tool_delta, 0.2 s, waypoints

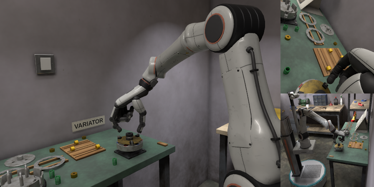R -57 268 833, 2 100 -1, -100 2 9, 41, tips 22 22 173, 22 107 169, 9 62 105, -14 57 94, -30 56 85. Camera 370, 0 14 99, 100 3 0

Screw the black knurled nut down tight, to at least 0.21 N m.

R500500514500500500497t500502494i501496491m500500500r500500500l500500500
